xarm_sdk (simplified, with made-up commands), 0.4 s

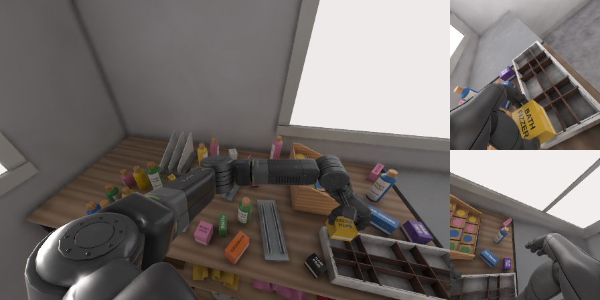R 572 -166 447, 0 0 -100, 100 0 0, 96, tips 15 -12 123, 21 106 124, 4 106 125, -13 107 122, -28 104 102. L 529 -28 132, -1 1 -100, -54 84 1, 57, tips 15 -11 124, 24 -83 126, 6 -84 125, -10 -43 56, -22 -42 51. Base. Head 42 36. Camera 66 57 642, 59 54 -60, 67 -74 -1
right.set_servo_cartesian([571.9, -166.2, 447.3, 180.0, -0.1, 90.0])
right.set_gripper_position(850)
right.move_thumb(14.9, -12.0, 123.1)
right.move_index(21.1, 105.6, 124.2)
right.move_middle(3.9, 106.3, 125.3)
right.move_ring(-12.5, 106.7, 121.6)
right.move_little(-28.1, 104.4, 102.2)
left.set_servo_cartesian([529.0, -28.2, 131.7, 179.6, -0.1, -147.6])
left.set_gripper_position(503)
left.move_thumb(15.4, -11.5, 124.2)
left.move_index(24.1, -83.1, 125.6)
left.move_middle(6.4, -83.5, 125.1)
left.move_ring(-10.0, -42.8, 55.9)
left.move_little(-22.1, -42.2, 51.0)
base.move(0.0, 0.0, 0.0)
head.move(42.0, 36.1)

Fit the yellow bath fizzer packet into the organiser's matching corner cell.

right.set_servo_cartesian([571.7, -166.0, 447.4, 180.0, -0.1, 90.0])
left.set_servo_cartesian([528.7, -46.5, 112.6, 179.6, -0.2, -150.4])
left.set_gripper_position(376)
left.move_thumb(16.5, -23.5, 123.2)
left.move_index(23.6, -76.0, 125.3)
left.move_middle(6.3, -78.4, 124.3)
left.move_ring(-10.2, -43.1, 55.7)
left.move_little(-21.5, -41.8, 51.0)
